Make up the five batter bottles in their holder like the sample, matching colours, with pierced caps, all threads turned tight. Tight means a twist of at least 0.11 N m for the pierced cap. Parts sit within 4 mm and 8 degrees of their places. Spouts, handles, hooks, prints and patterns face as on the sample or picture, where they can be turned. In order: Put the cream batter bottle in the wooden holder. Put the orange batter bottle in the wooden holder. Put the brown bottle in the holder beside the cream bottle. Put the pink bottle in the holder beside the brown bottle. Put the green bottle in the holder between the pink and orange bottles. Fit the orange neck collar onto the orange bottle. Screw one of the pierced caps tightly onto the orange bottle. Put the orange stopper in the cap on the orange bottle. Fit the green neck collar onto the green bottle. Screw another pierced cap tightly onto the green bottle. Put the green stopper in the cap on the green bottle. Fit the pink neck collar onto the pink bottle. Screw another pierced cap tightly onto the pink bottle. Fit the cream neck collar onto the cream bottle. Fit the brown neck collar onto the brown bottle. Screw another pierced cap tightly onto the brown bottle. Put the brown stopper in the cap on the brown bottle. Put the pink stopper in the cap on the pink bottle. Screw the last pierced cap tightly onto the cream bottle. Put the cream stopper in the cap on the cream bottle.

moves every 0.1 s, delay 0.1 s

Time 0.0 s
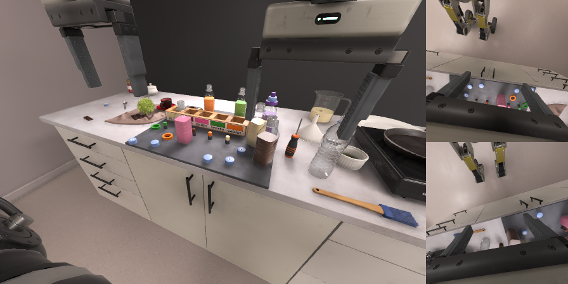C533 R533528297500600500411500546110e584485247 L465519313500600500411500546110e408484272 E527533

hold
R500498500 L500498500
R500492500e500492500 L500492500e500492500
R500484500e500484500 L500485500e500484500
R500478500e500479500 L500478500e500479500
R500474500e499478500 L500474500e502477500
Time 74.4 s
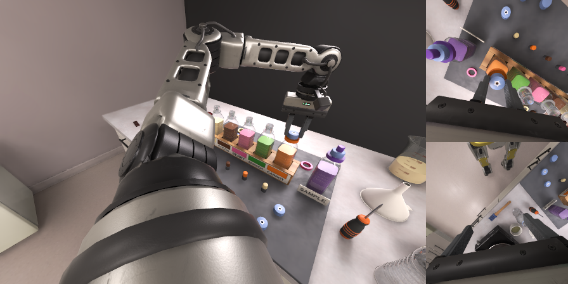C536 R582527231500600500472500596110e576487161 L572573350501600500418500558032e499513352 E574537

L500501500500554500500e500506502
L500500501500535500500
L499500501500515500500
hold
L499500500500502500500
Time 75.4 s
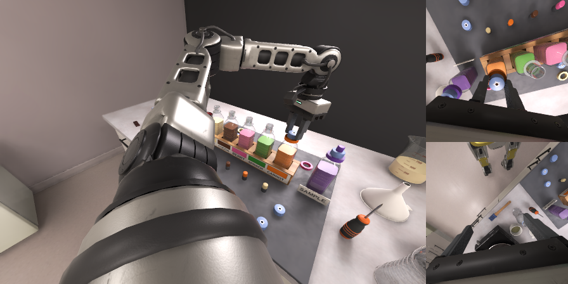C536 R582527231500600500472500596110e576487161 L571573350500600500469499595044e500514352 E574537

hold
L501500500500488500500
L500500500500466500500
L500499500500452500500
L500499500500452500500
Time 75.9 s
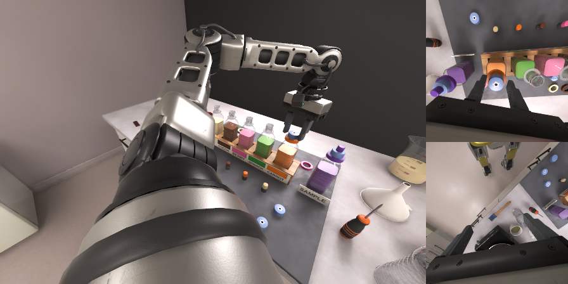C536 R582527231500600500472500596110e576487161 L571573350500600500433500574044e500513352 E574537

L500499500500464500500e500500500
L500500500500483500500
hold
L501500500500500499500
hold
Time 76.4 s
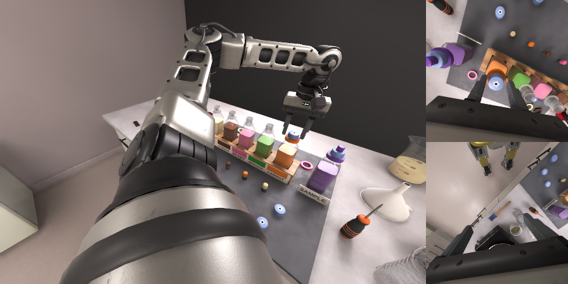C536 R582527231500600500472500596110e576487161 L572573350500600500413500549044e500513352 E574537

L500500500500500500500
L500500500500500500482
hold
hold
hold
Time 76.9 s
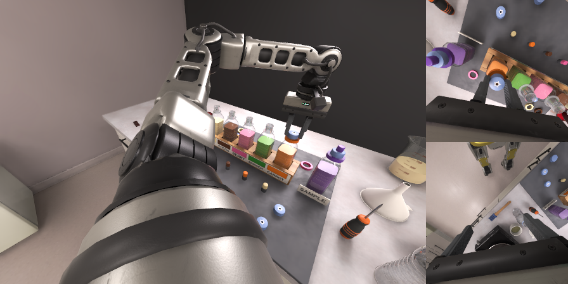C536 R582527231500600500472500596110e576487161 L572573350500600500413500549032e499513352 E574537

L499500500500513500500
L499500500500535500500
L499500500500545500500
L499500500500541501500
L500500501500528501500
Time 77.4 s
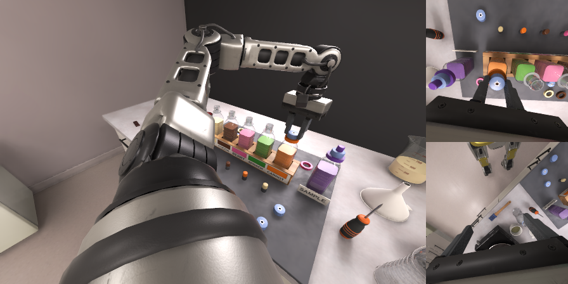C536 R582527231500600500472500596110e576487161 L572573350500600500450500587032e499514352 E574537

L500500501
L499500500501504500500
L499500500
L499500500500501500500
L499500501500501500516
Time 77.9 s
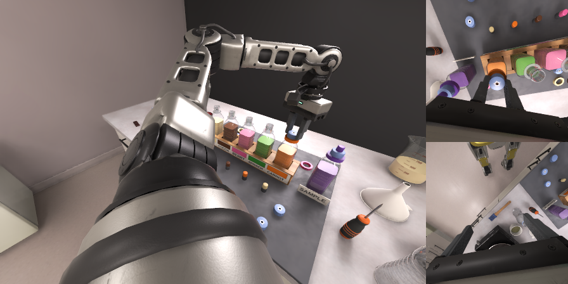C536 R582527231500600500472500596110e576487161 L572572350500600500459500591032e499514352 E574537

hold
hold
hold
L500496499500499500500
L498488499500497500500
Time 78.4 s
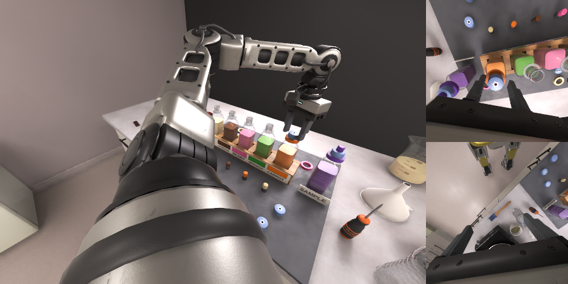C536 R582527231500600500472500596110e576487161 L571572351500600500460500592048e499513352 E574537

L488487497500493500500
L472495493500487500500e473515506
L460509491500483500500
L455521490500482500500
L456530489500481501500
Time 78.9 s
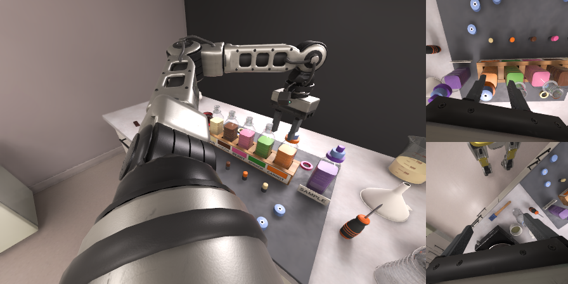C536 R582527231500600500472500596110e577487161 L556573347501600500439500579048e484524354 E574537

L459535489500481501500
L463539490500481501500
L468544492499480500500
L476545494499481500500e474538486
L484543496500484501500e481521489
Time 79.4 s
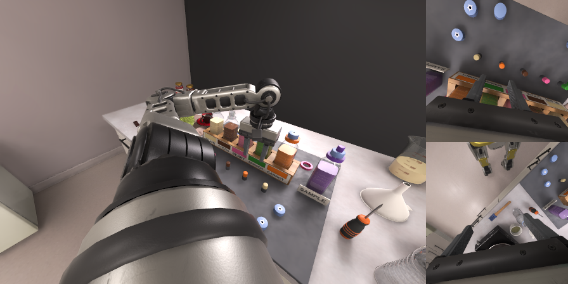C536 R582527231500600500472500596110e577487160 L538595342501600500415501553048e467552350 E574537

L492534498500488501500
L497521499500493500500
L499510500500497500500
L500503500500499500500
hold
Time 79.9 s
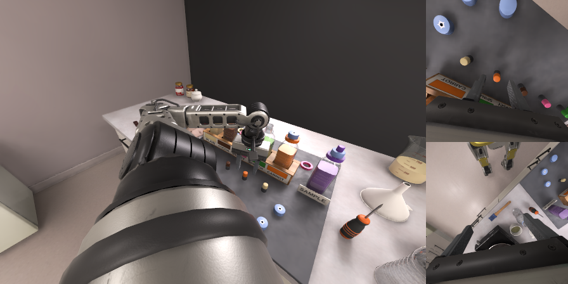C536 R582527231500600500472500596110e576487161 L535605342500600500409500541048e464555348 E574537

hold
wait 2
L500507501
L501513501
L501515500
L500512500
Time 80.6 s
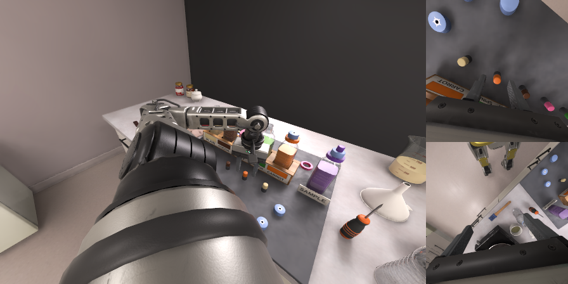C536 R582527231500600500472500596110e576487161 L536609342500600500409500541048e464555348 E574537

L499507500
hold
hold
hold
L500500500500500500460
L500500500500500500460
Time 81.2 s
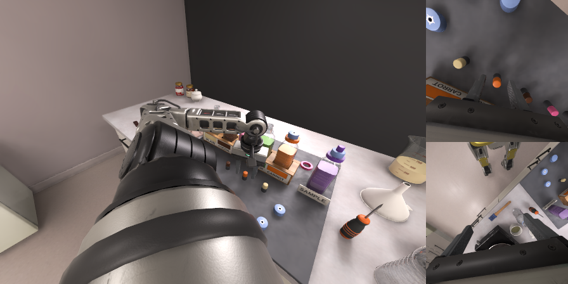C536 R582527231500600500472500596110e576487161 L535611342500600500409500542046e464555348 E574537

L500500500500500500460
L501500500500500500484
hold
L500500500
L500496500
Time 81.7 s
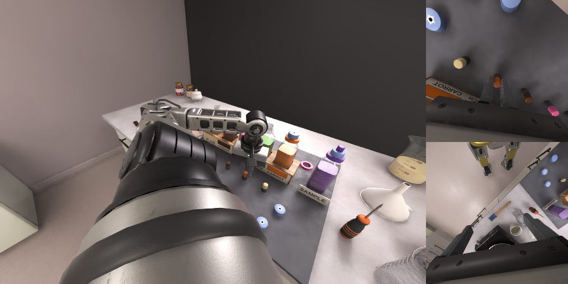C536 R582527231500600500472500596110e576487161 L536611342500600500409500541015e464555348 E574537

L500489500
L502477500500498500500
L505464501500496500500
L511456503500494500500
L518454505500492500500
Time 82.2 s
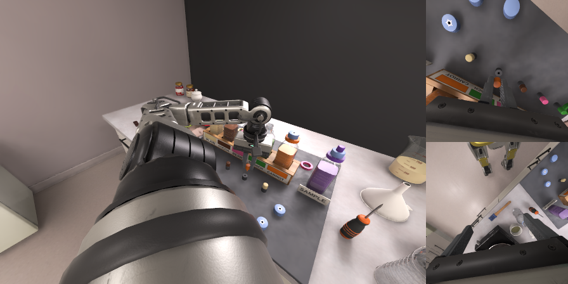C536 R582527231500600500472500596110e576487161 L538597342500600500407500537015e467552350 E574537

L524455506500492500500
L528457507500492500500
L531459507500492500500
L533460508500492500500
L535461509500492500500e532454497
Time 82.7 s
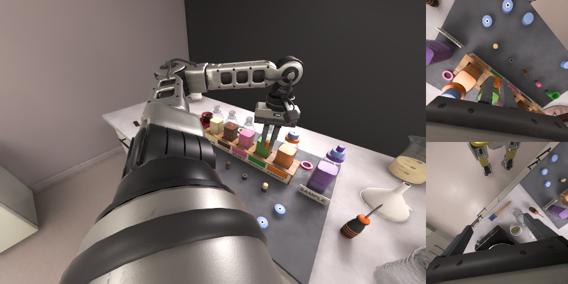C536 R582527231500600500472500596110e576487161 L553573346500600500402500522015e482525354 E574537

L536463509500492500500e534459493
L535471508500492500500
L533482508500493499500
L524494506500495499500
L512503504
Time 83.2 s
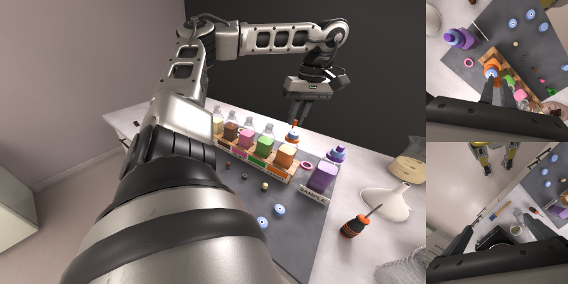C536 R582527231500600500472500596110e576487161 L571561350500600500400500509015e499509350 E574537

L503506502501499500500
hold
hold
hold
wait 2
L501504499
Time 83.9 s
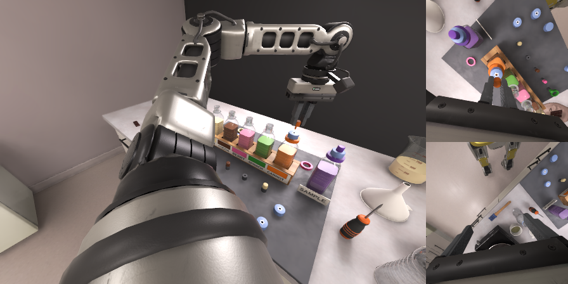C536 R582527231500600500472500596110e576487161 L571562351500600500400500508015e499509350 E574537

L501508499
L501510499
L500510500
L500511500
L499513500
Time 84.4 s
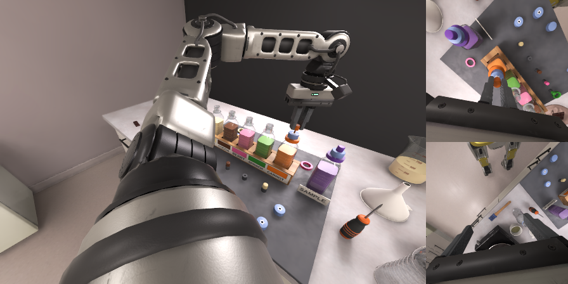C536 R582527231500600500472500596110e577487161 L572566350500600501400500508015e500510351 E574537

L500514500
L500513500499500500500
L499509500
L499507500
hold
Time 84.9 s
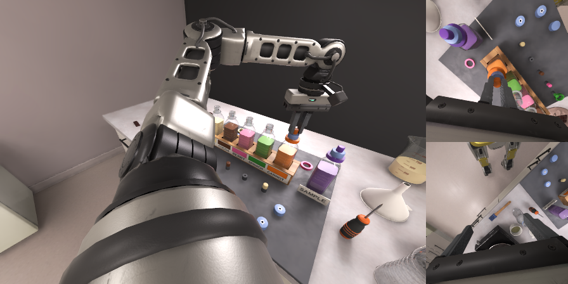C536 R582527231500600500472500596110e577487161 L572569350501600500400501508015e500511351 E574537

hold
L499509500
L499510500
L499508501
L499505501
L500502500
L499499500
L499500500
L500501500
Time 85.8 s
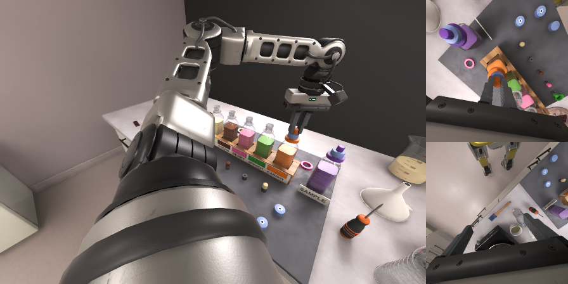C536 R582527231500600500472500596110e576487161 L572569350500600500400500508015e499511351 E574537

L500502500
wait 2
L500502500500500500540
L500502500500500500540
L500501500500500500540
L500500500
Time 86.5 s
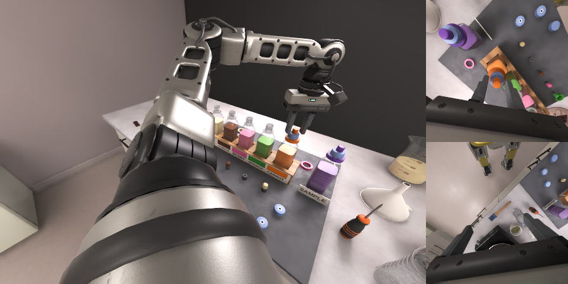C536 R582527231500600500472500596110e576487161 L572570350500600500400500508060e500511351 E574537

hold
hold
L500496501
L499489501500499500500
L492482503
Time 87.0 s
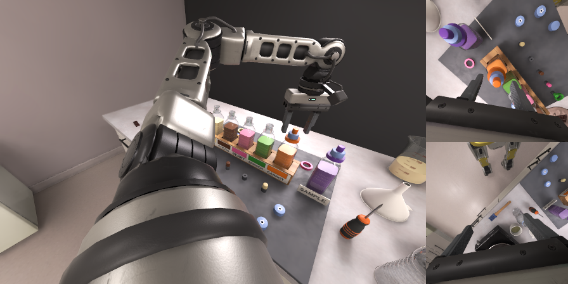C536 R582527231500600500472500596110e576487161 L572568350500600500400500507060e499510351 E574537

L479477508500498501500e481507504
L466482513500498501500e469517507
L457494517500498500500
L453506519500498500500
L452513519500497500500
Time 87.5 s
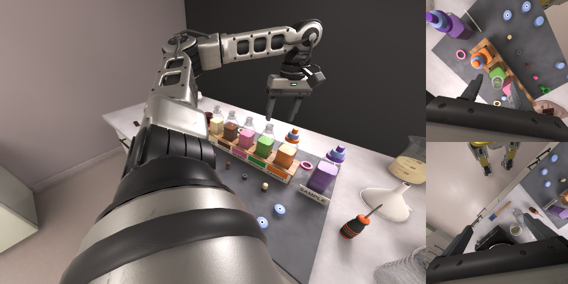C536 R582527231500600500472500596110e576487161 L553562358501600500400501504060e483522354 E574537

L459514516
L471511511500498501500
L479508508
L481507507e490518497
L481507508500499501500e487510496
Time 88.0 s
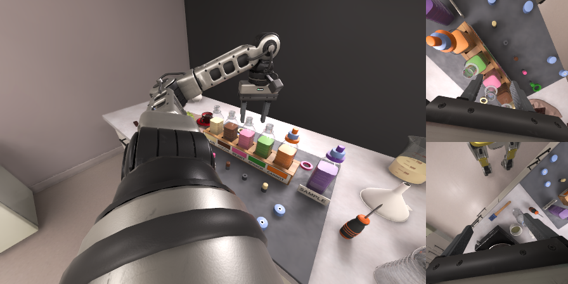C536 R582527231500600500472500596110e576487161 L538567364501600500400501501060e473542353 E574537

L475509510e479508493
L468511512500498500500e472512489
L461513515e469513486
L457514517500497500500e469512484
L455515518e470514482
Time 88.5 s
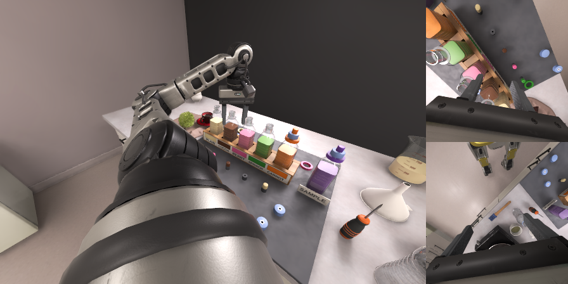C536 R582527231500600500472500596110e576487161 L520573371501600500400501497060e458548347 E574537

L454516518500497501500e473515481
L453517519500497501500
L454519518501497500500
L457523517501498500500
L460528516500498501500
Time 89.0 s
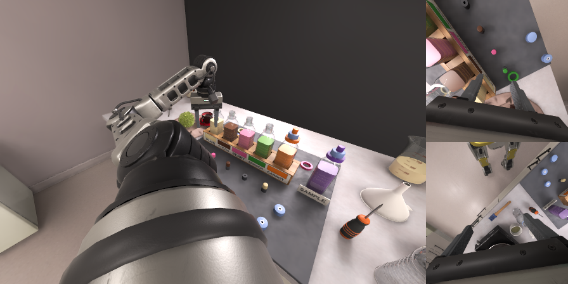C536 R582527231500600500472500596110e576487161 L495583381500600500400500492060e445557336 E574537

L464533514500497501500
L470539512500497500500
L477542509500498500500
L486540506500498500500e497515489
L494533503501498500500
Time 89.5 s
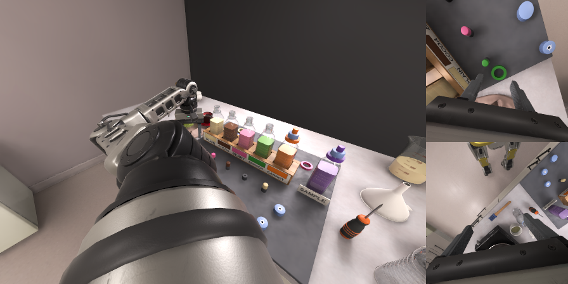C536 R582527231500600500472500596110e576487161 L480604387500600499401500488060e440562329 E574537

L498521501
L499511500
L500504500
hold
hold
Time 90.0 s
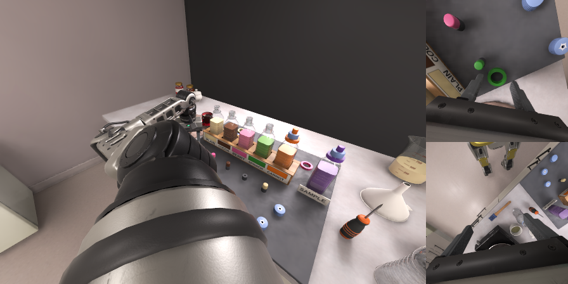C536 R582527231500600500472500596110e576487161 L480610387500600500401500487060e440564327 E574537

L500500500
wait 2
L500506499
L500512499
L500514500
L500512500
L500507500
